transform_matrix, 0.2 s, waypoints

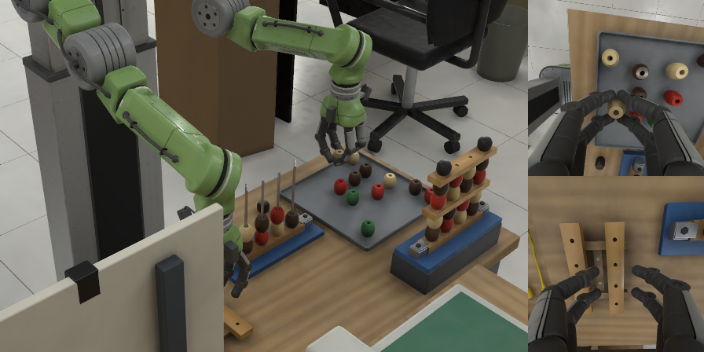R 542 -190 51, 0 0 -100, -1 100 0, 46, tips 18 -31 146, 18 31 147, -18 31 147, -18 -31 147. L 390 279 61, 1 0 -100, 100 9 1, 0, tips 19 8 146, 18 -8 145, -18 -8 145, -18 8 145. Base. Camera 1361 -853 1019, -60 57 -57, 67 74 3
right matrix: -1.000 -0.010 -0.001 0.542 -0.010 1.000 0.003 -0.190 0.001 0.003 -1.000 0.051; gripper: 0.046; thumb: 0.018 -0.031 0.146; index: 0.018 0.031 0.147; middle: -0.018 0.031 0.147; ring: -0.018 -0.031 0.147
left matrix: -0.094 0.996 0.007 0.390 0.996 0.094 0.002 0.279 0.001 0.007 -1.000 0.061; gripper: 0.000; thumb: 0.019 0.008 0.146; index: 0.018 -0.008 0.145; middle: -0.018 -0.008 0.145; ring: -0.018 0.008 0.145
base: 0.000 0.000 0.000

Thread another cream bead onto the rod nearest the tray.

right matrix: -1.000 -0.010 -0.001 0.542 -0.010 1.000 0.004 -0.190 0.001 0.004 -1.000 0.051
left matrix: -0.080 0.997 0.002 0.400 0.997 0.080 -0.002 0.250 -0.002 0.002 -1.000 0.099; thumb: 0.019 0.008 0.145; index: 0.018 -0.007 0.145; middle: -0.018 -0.007 0.145; ring: -0.018 0.007 0.145
